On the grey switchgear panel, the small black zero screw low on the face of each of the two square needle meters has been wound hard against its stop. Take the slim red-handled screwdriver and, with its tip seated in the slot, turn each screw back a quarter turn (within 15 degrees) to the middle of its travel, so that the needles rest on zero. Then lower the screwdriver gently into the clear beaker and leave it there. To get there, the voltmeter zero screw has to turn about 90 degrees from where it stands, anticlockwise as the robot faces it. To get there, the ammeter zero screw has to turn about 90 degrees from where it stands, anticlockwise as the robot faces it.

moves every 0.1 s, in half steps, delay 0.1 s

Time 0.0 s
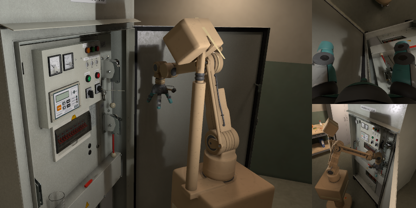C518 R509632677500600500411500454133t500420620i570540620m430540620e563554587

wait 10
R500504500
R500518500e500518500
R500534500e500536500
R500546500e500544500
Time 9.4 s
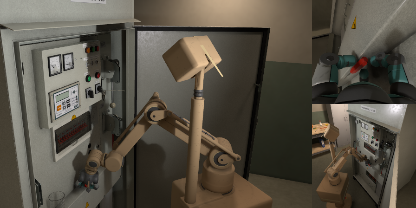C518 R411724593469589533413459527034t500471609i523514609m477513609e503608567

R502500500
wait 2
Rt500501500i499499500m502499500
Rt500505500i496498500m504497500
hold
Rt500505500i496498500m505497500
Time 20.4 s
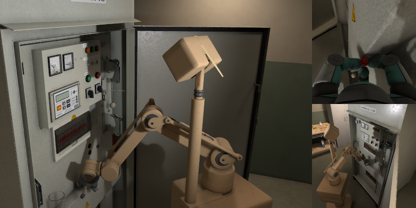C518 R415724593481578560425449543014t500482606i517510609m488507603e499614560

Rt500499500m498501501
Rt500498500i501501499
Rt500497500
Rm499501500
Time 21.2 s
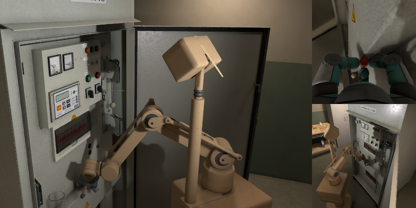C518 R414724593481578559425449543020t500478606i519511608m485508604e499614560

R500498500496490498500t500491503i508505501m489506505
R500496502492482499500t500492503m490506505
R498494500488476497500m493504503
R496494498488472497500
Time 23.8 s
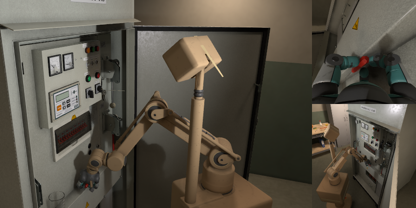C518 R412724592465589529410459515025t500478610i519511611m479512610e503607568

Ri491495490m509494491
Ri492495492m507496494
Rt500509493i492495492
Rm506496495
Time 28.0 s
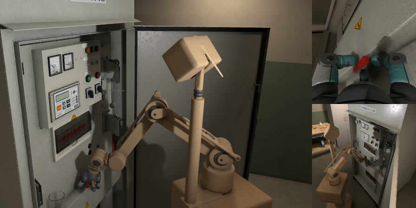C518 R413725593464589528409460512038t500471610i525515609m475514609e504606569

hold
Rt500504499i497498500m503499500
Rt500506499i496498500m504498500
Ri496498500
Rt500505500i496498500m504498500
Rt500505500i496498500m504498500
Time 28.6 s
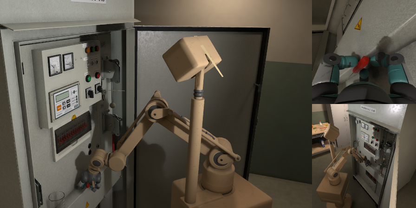C518 R413725593464589528409460512030t500476609i522513610m478513609e504606569

Rt500499500i499499500m504498500
Rt500503497i495497496m505497496
Rt500507493i490494490m510494490
Rt500511490i486492486m512493486
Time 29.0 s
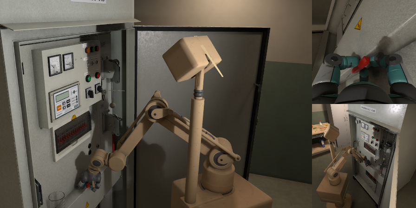C518 R413725593464589528409460512025t500477609i520512609m481511609e504606569

Rt500510492i488493489m511494489
Rt500511493i489494491
Rt500510493i490494492m509495491
hold
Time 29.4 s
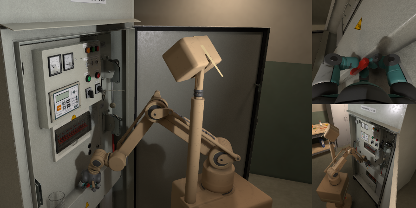C518 R413725593464589528409460512021t500477608i518510607m483510607e504606569

hold
R502496500
R504490500
R508484497
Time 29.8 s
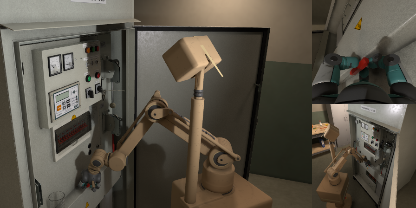C518 R413725593464589528409460512021t500477608i518510608m484509607e504606569

R512478497
R522466494t500511492i491493491m508494491
R529458491i491493491m508494491
R537458488i491493491m508494491
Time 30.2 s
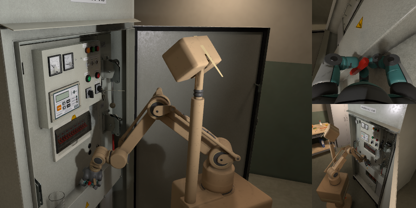C518 R416720592464589528409460512021t500477608i518510607m484509608e507601568

R535464489i491493491m507494491
R523478492i491493491m507494491
Ri491492491m507494491
Ri492492491m507494491
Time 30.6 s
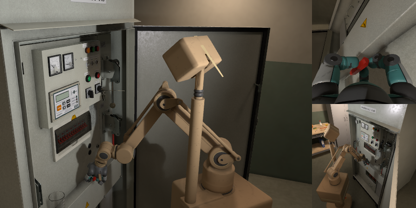C518 R423712590464589528409459512021t500477608i518510607m484509608e513594567

Ri492492491m507494491
R500498502i492492491m507494491
R500492500i492492492m507494491
R500482500i492492492m507493491e500482500
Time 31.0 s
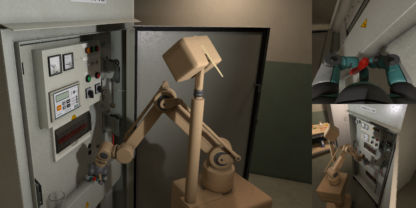C518 R423712590464589528409460512021t500477608i518510607m484509608e514593567

R502470500i492492492m507493491e498470500
R502460500i492492491m507493491e500460500
R500452500i492492491m507493491e504454500
R500444500i492491491m506493491e506450499
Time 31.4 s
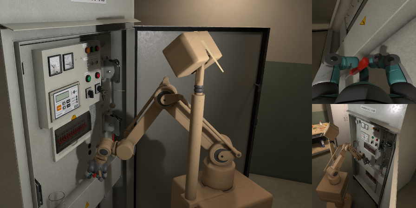C518 R423705590464589528409460512021t500477608i518510608m484509608e514585566

R500454500i492491491m506493491e504456500
R500458500i492491492m506493492e500458500
R500456500i493491492m506493492e500456500
R502456500i493491492m506493492e500456500
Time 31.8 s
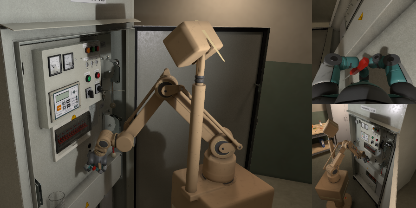C518 R423696590464589528409460512021t500477608i518510608m484509608e514578566

R502454500i493491491m506493491e502456500
R500456500t500511491i493491491m506493491e502456500
R500458500i493491491m506493491e500458500
R502456500i493491492m506493492e500458500
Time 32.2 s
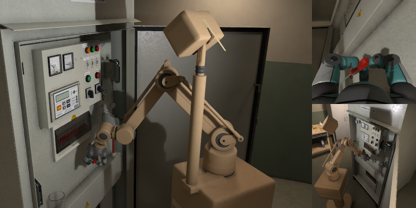C518 R423685590464589528409460512020t500477608i518510607m484509608e514566566

R502462500i493491492m506493492e500462500
R500460500i493491492m506493492e500462500
R500460500i493491492m505493492e498462500
R500464500i493491492m505493492e500464500
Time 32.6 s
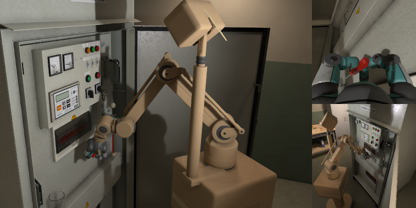C518 R423677590464589528409460512020t500477608i518510607m484509608e514559566

R500466500i493491492m505493492e496464500
R500472500i493491492m505493492e492468501
R502484500i494491492m505493492e496480500
Ri494491492m505493492
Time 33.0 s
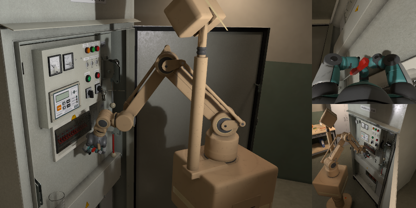C518 R423670590464589528409459512021t500477608i518510607m484509608e513551567

Ri494490492m505493492
Ri494490492m505493492
Ri494490492m505493492
Ri494490492m505493492
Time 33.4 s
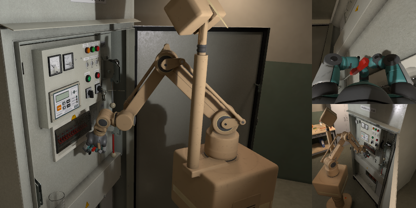C518 R423669590464589528409460512021t500477608i518510607m484509608e513551567

R504492496494498503500i494490492m505493492
R509478485482496506500i494490492m505493492
R516462474469492507500i494490492m504493492
R521444464457486512500i494490492m504493492
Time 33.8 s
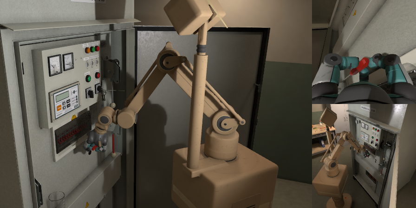C518 R424665587461591516410458515021t500477608i518510607m484509608e517546568

R522432456449482517500i494490493m504493493
R520424454448480519500i494490493m504493493
R518420454450478523500i494490493m504493493
R516416456452476527500i494490492m504493493
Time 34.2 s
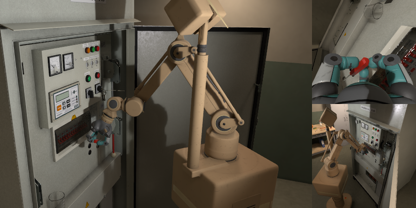C518 R428652578451585481413454518021t500477608i518510608m484509607e527539571

R516414458453476529500i494490492m504493493
R516410460455478532500i494490492m504493493
R518410462457480536500t500512491i495490492m504493493
R519408466457480538500i495490492m504493493
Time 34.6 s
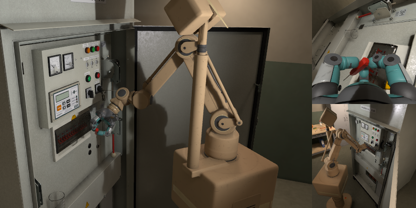C518 R431633569440561448422442522021t500477608i518510608m484509607e536534573

R521408468460478540500i495490493m504492493
R521408470462480542500i495490493m504492493
R524408474464482546500i495490493m504492493
R528408475464482548500i495490493m503492493
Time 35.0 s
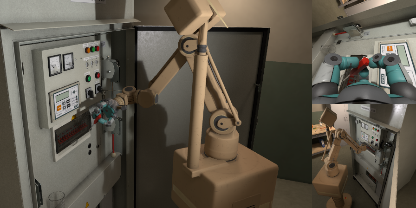C518 R437610561437519425440427532021t500477608i518510607m484509607e540532575

R528410477466484547500i495490493m503492493
R527412483467486549500i495490493m503492493
R525412488467490551500i495490493m503492493
R523414490469494551500i495490493m503492494
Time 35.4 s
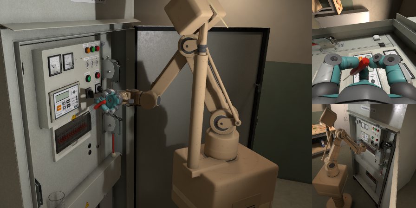C518 R442593558444483419461419544021t500477608i518510607m484509607e539532575

R520416494469498551500i495490493m503492494
R514416501467502549500i495490493m503492494
R509418505466508547500i495490493m503492494
R501422510466516547500i495490493m503492494
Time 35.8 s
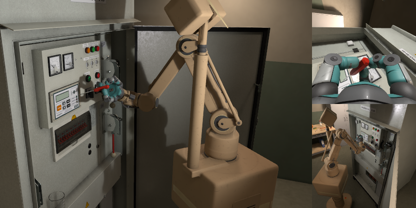C518 R445572558458443429495424565021t500478608i518510607m484509607e537533573

R493430515470522543500i495490493m503492494
R488442517475524535500i495490493m503492494
R487454515480522526500i495490493m503492494
R487466511486518519500i495490493m503491494
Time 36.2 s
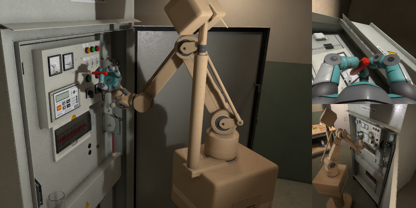C518 R443559561465422448525439575021t500478608i518510607m484509607e535534571

R491478507491514511500i495490493m503491494
Ri495490493m503491494
R500498502498502502500i495490494m502491494
Ri495490494m502491494
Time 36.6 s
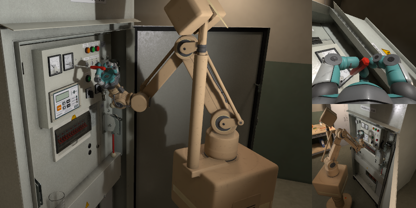C518 R442557562466418454532444576021t500477608i518510607m484509608e534534570

Ri495490493m502491494
R500500500498500500500i494490493m502491494
R498504500492498503500t501512491i494490493m502491494
R494506503488498503500t501512491i494490493m502491494
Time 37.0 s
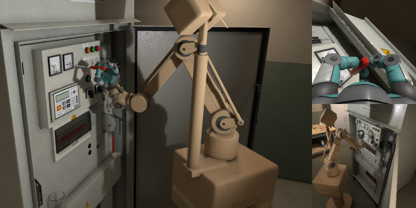C518 R442557562467417455533445577021t500478608i518510608m484509608e534534570

R492506503488500503500t501512491i494490493m502491494
R494504503490500503500t501512491i494490493m502491494
R496500502t501512491i494490493m502491494
R494498503t501512491i494490493m502491494
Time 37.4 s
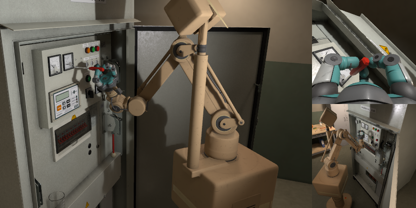C518 R440558563469413461533452581021t500478608i518510608m484509608e530537569

R494496503t501512491i494490493m502491494
R494496503t501512491i494490492m502491494
R494496503t501512491i494490492m502491494
R494496503t501512491i494490492m502491494
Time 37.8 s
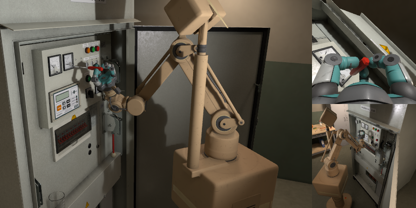C518 R439558564469413461533452581021t500478608i518510608m484509608e529537569

R494496503t501512491i494490493m502491494
R494498503i494490492m502491494
R498500500i494490492m502491494
Rt501512491i494490492m501491494
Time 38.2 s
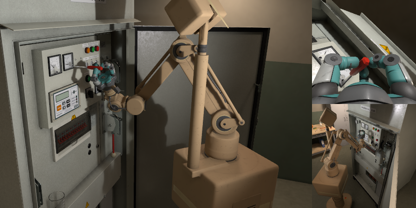C518 R438557564469413461533452581021t500478608i518510608m484509607e529537570

Ri494490492m502491494
Ri494490492m501491494
Ri494490492m502491494
Ri494490492m501491494
Ri494490492m501491494
R500500500t501512491i494490492m501491495
R504500500t501512491i494490492m501491495
R506500499t501512491i494490493m501491495
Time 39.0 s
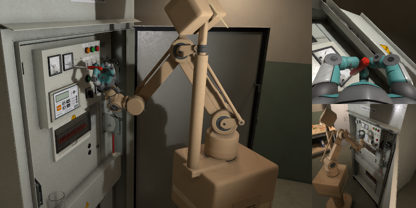C518 R439557564469413461533452581021t500478608i518510608m484510607e529537569

R506500499500500502500t501512490i494490492m502491494
Rt501512490i494490492m501491494
Rt501512491i494490492m501491495
Rt501512491i494490492m501491495
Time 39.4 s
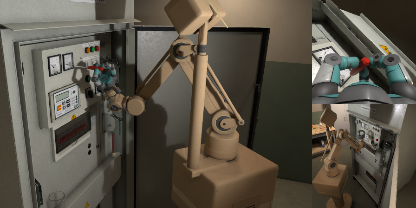C518 R439557564470413461534452581021t500478608i518510608m484510607e529537569

Rt501512491i494490492m501491495
Rt501512491i494490492m501491495
Rt501512491i494490492m501491495
Rt501512491i494490492m501491495
R498500500500498502500t501512491i494490492m501491495
R496500502502498504500t501512491i494490492m501491495
R494500503t501512491i494490492m501491495
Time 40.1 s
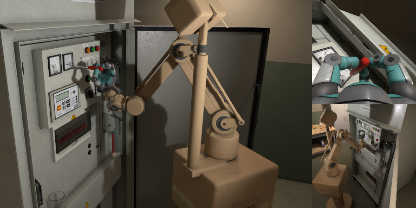C518 R439558564471413460534452581021t500478608i518510608m484510607e528538570

R494498503500500502500t501512491i494490492m501491495
R502498500500500500500t501512491i494490492m501491495
Rt501512491i494490492m501491495
Rt501512491i494490492m501491495
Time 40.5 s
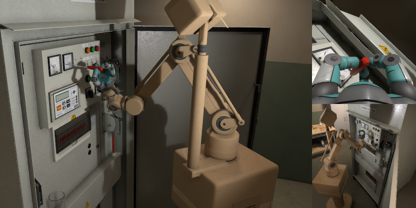C518 R439557564472413460534452581021t500478608i518510608m483510607e528538570

Rt501512491i494490492m501491495
Rt501512491i494490492m501491495
R500500500t501512491i494490492m501491495
Rt501512491i494490492m501491495
R504500498t501512491i494490492m501491495
R506500497t501512491i494490492m501491495
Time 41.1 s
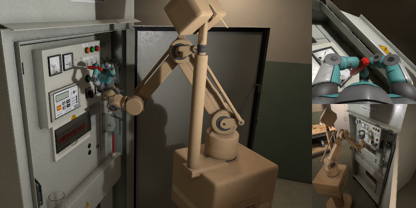C518 R439558564472413460534452581021t500478608i518510608m483510607e528538570

R504498496t501512490i494490492m501491495
R499496494502498498500t501512490i494490492m501491495
R494498497t501512491i494490492m501491495
R494500501t501512491i494490492m501491495
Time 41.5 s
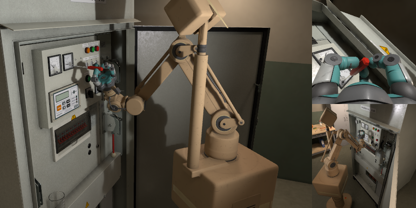C518 R439557563471413459533451581021t500478607i518510608m483510607e529537570

R496500502t501512491i494490492m501491495
Rt501512491i494490492m501491495
Rt501512491i493490492m501491495
Rt501512491i493490492m501491495
Rt501512491i493490492m501491495
R504500500t501512491i493490492m501491495
R506498497t501512491i493490492m501491495
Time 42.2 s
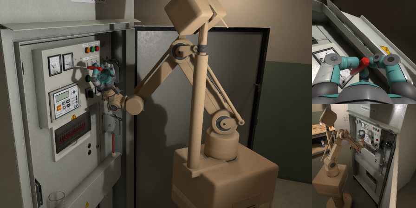C518 R438557563471413459532451581021t500478607i518510608m483510607e528538570

R506498499t501512491i493490492m501491495
R502498502t501512491i493490492m501491496
R496498504t501512491i493490492m501491496
R494498503t501512490i493490491m501491495
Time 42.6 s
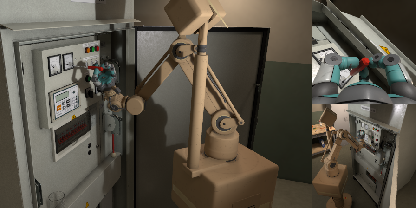C518 R439557563471413459532451581021t500478608i518510608m483510607e529537570

Rt501512491i493490492m501491495
R498500500t501512491i493490492m501491495
Rt501512491i493490492m501491495
Rt501512491i493490492m501491495
